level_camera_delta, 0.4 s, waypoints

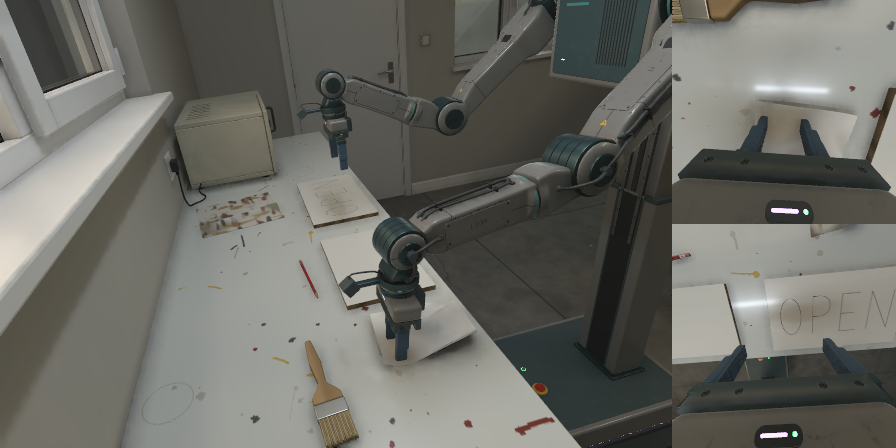R -36 381 1154, 0 100 0, -22 0 97, 110. L 47 552 581, -7 100 -1, -18 0 98, 46. Camera 565, -5 45 89, 99 11 0

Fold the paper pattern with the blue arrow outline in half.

R499501499 L503464501500500499489
